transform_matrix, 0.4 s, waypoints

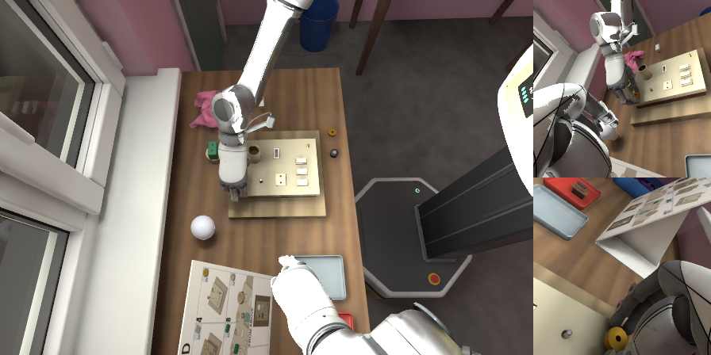R 665 -6 84, 1 0 -100, 10 99 0, 24, tips 15 31 134, 25 71 135, 7 71 135, -11 43 71. L 533 270 287, 0 0 -100, -50 86 0, 74, tips 9 10 133, 16 -112 134, 6 -47 80, -11 -43 71. Base. Camera 578 290 871, 2 -37 -93, -100 0 -3
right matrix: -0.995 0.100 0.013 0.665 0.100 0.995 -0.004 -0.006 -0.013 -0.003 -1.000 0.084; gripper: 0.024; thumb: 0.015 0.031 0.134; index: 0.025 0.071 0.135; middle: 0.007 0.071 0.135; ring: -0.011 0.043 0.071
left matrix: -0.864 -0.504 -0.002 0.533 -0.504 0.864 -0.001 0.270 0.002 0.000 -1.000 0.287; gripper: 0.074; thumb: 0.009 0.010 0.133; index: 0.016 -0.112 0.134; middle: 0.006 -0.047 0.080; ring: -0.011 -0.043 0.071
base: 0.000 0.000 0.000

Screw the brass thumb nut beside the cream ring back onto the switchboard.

right matrix: -0.999 0.042 0.003 0.665 0.042 0.999 -0.001 -0.006 -0.003 -0.001 -1.000 0.085; gripper: 0.003; thumb: 0.016 0.045 0.130; index: 0.024 0.063 0.133; middle: 0.006 0.064 0.133; ring: -0.011 0.043 0.068
left matrix: -0.856 -0.516 -0.003 0.532 -0.516 0.856 0.001 0.269 0.002 0.002 -1.000 0.288; ring: -0.011 -0.044 0.071
